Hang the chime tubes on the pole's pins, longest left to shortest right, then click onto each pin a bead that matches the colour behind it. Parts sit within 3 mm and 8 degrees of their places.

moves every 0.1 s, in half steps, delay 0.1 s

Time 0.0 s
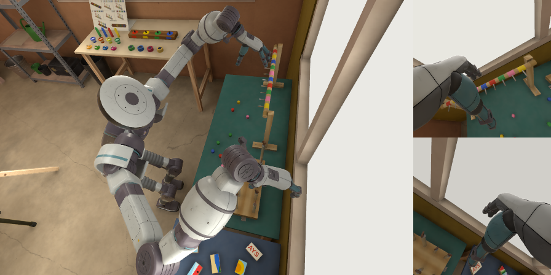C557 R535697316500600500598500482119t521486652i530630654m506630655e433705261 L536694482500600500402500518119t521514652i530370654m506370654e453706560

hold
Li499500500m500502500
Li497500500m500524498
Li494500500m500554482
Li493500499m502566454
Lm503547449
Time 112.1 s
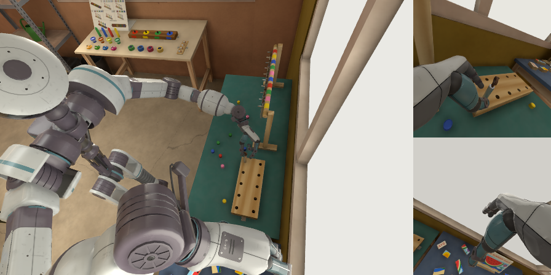C557 R502627258500600500596500474119t521486652i530630654m506630655e393632214 L523790400468564430409500542016t521468653i523416655m509446593e415735493

hold
L500502500t500497500i500503500
L497510494t500494500i500506500
L493516487
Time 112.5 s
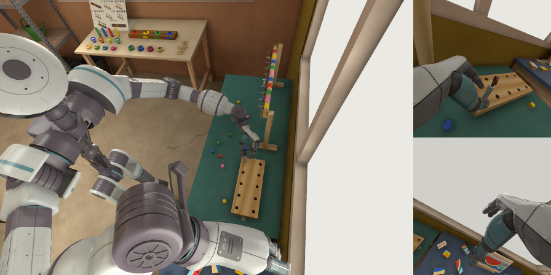C557 R502627259500600500596500474119t521486652i530630654m506630655e393632214 L523790400468564430409500542016t521467653i523417655m509446593e415735493

L492520482t500495500i501506500
L494516485500498500500t500495500i501506500
L497510489t500495500i501506500
Lt500495500i501506500
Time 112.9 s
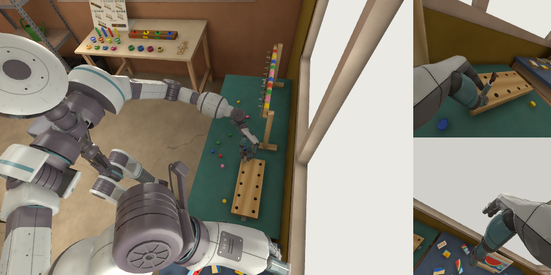C557 R502627259500600500596500474119t521486652i530630654m506630655e393632214 L522793397468564430409500542005t521461653i524425655m509446593e415737491

Lt500498499i500503499
Lt501494498i501506498m500500498
Lt501491497i501509497m500501496
L500498500t501490497
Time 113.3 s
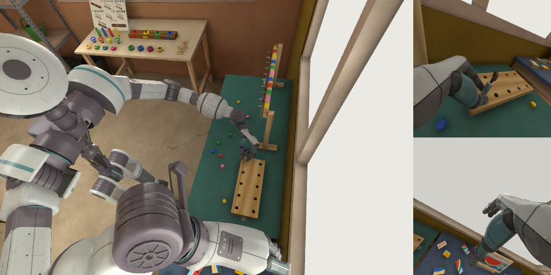C557 R502627259500600500596500474119t521486652i530630654m506630655e393632214 L522793396468564430409500541003t521459653i524427655m509446592e415737491

L500480500t501490497i502510497m500500496
L500460500m500500496
L500444500m500500496
L499444502m500500496
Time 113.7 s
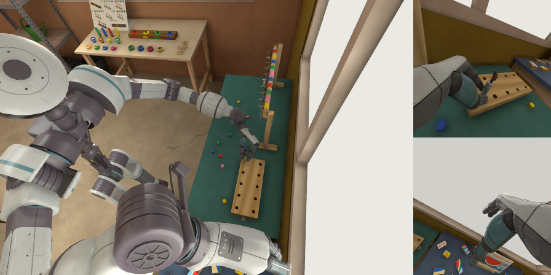C557 R502627259500600500596500474119t521486652i530630654m506630655e393632214 L522790396468564430409500541001t521458653i525427655m509446587e415735493

L499454502500492500500e497472530
L500468504500482500500m500500496
L500474512499470502500
L505470521500460500500
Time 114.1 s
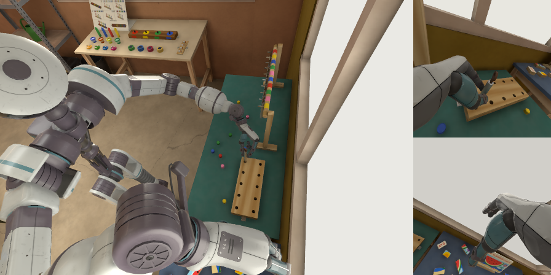C557 R502627259500600500596500474119t521486652i530630654m506630655e393632214 L522780396472565429407500536001t521458653i525427655m509446582e414730499

L512470536500454500500m500499498
L516474550500452500500
L522484564500452500500
L525486568498452499500e445518513
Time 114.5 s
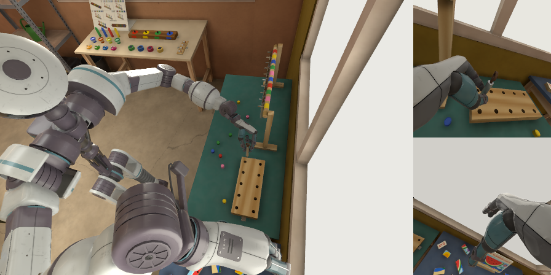C557 R502627259500600500596500474119t521486652i530630654m506630655e393632214 L525775403494565424400499507001t521458653i525427655m509445579e408721510

L522482560498452499500e425566482
L515480552500452500500e416598454
L512472545503450499500e416610432
L505472541502450501500e425612416
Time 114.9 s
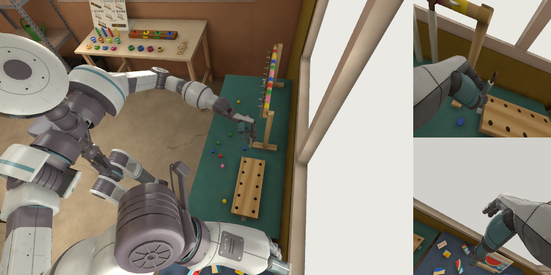C557 R502627259500600500596500474119t521486652i530630654m506630655e393632214 L530771415518564425403500476001t521458653i525427655m509445579e395729508

L501472535500450500500e436608404
L502472530500450500500e451598398
L502470526502450501500e466588391
L501468523502450501500e481576389
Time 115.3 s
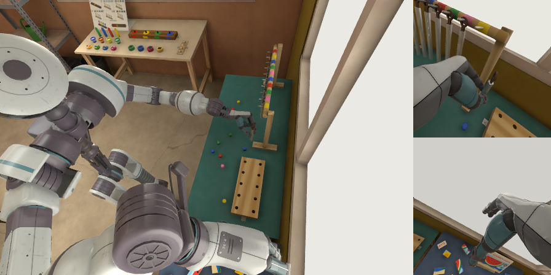C557 R502627259500600500596500474119t521486652i530630654m506630655e393633214 L531765423542564435416500446001t521458653i525427655m509445579e383749492

L499470522502450501500e490566388
L500472521502450501500e501558389
L500474521502450501500e512550390
L501478519499450502500e520542392
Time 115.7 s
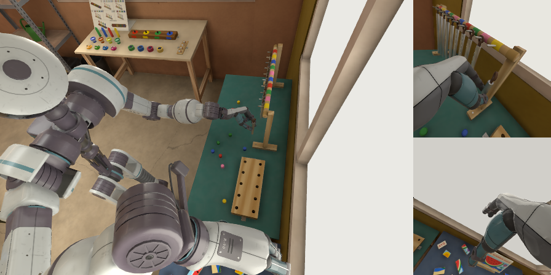C557 R502627259500600500596500474119t521486652i530630654m506630655e393632214 L532758428561564453439500421001t521458653i525427655m509445579e380762471

L501480519499450502500e527534396
L502480517502450501500e534524400
L502484517501450503500e541518404
L507484517501452503500e547510409
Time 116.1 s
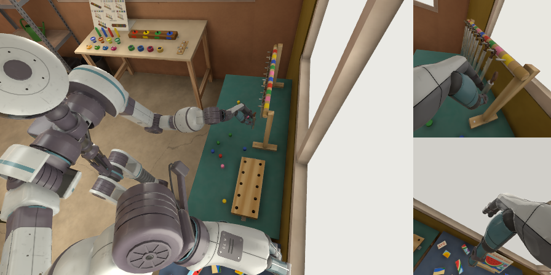C557 R502627259500600500596500474119t521486652i530630654m506630655e393633214 L533753434573564475468500405001t521458653i525427655m509445579e385769452

L511486517501454503500t503491498m500499499e554504422
L514484517501458503500e560494453
L513488514501468503500e555488482
L510490510501478503500e543488501
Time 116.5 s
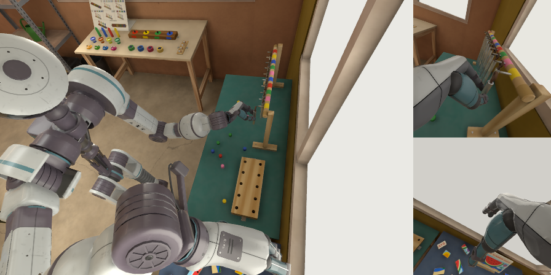C557 R502627258500600500596500474119t521486652i530630654m506630655e393633214 L535749439577564499499500400002t522458653i525427655m509444578e395770438

L504496505501488503500e524492502
hold
hold
hold
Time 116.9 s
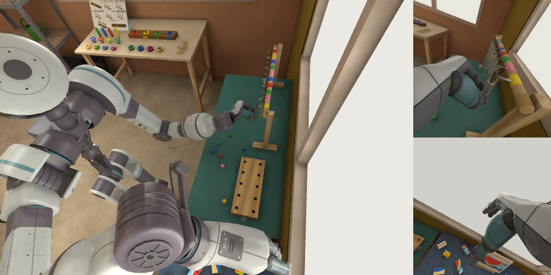C557 R502627259500600500596500474119t521486652i530630654m506630655e393632214 L536747441576564507509500400002t522458653i525427655m509444578e400768438

hold
L504502497500498496500
L507502495501494494500
L519502490501494494500
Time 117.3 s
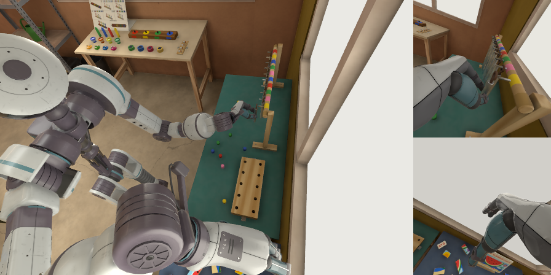C557 R502627259500600500596500474119t521486652i530630654m506630655e393632214 L536747440577564508510500400002t522458653i525427655m509444578e400768438

L532500488500496496500
L535502490
L530504491501500498500
L518502496
